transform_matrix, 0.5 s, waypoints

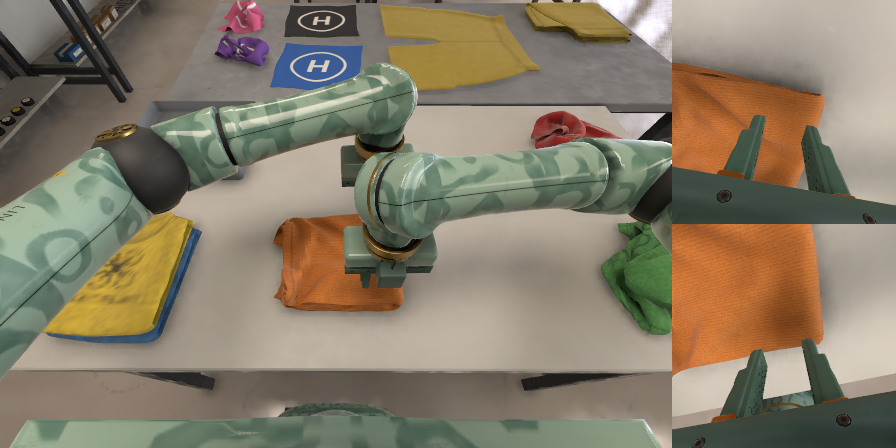R 338 -69 88, 0 -2 -100, 0 -100 2, 34. L 486 -67 90, -1 -4 -100, 1 -100 4, 36. Base. Head 0 56. Camera 157 0 512, 56 0 -83, 0 -100 0
right matrix: 1.000 0.002 0.003 0.338 0.002 -1.000 -0.024 -0.069 0.003 0.024 -1.000 0.088; gripper: 0.034
left matrix: 1.000 0.007 -0.007 0.486 0.007 -0.999 -0.036 -0.067 -0.007 0.036 -0.999 0.090; gripper: 0.036
base: 0.000 0.000 0.000
head: -0.001 0.978

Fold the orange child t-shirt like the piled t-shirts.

right matrix: 1.000 0.002 0.002 0.340 0.002 -1.000 0.000 -0.114 0.002 0.000 -1.000 0.064
left matrix: 1.000 0.008 -0.012 0.486 0.008 -1.000 -0.002 -0.114 -0.012 0.002 -1.000 0.065
head: -0.001 0.979
